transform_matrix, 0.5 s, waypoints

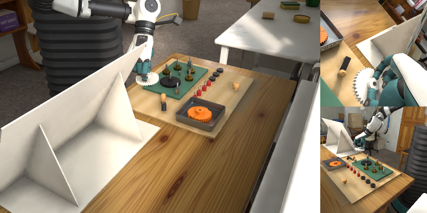R 288 -562 87, 0 0 -100, -22 -98 0, 8, tips 18 31 106, 20 63 108, 6 44 63, -9 41 57, -21 41 52. Base. Camera 305 -1421 550, 3 83 -56, 100 -3 1
matrix: 0.977 -0.215 0.000 0.288 -0.215 -0.977 -0.002 -0.562 0.000 0.002 -1.000 0.087; gripper: 0.008; thumb: 0.018 0.031 0.106; index: 0.020 0.063 0.108; middle: 0.006 0.044 0.063; ring: -0.009 0.041 0.057; little: -0.021 0.041 0.052
base: 0.000 0.000 0.000

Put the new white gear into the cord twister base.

matrix: 0.989 0.149 -0.003 0.351 0.149 -0.989 0.005 -0.488 -0.002 -0.005 -1.000 0.089; gripper: 0.000; thumb: 0.018 0.044 0.099; index: 0.021 0.048 0.099; middle: 0.006 0.045 0.063; ring: -0.010 0.043 0.056; little: -0.021 0.041 0.051
